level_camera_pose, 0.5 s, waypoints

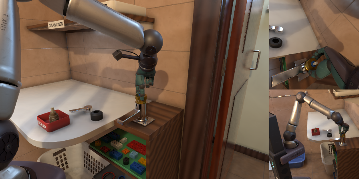R 24 213 619, 0 100 0, -7 0 100, 39, tips 13 18 124, 24 72 125, 6 73 125, -10 43 56, -22 41 51. Base. Camera 327, 0 29 96, 100 1 0
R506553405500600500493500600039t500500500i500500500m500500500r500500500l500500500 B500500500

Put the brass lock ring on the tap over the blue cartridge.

R506553405500600500493500600048t500495500i500505500m500505500r499500500l501499501
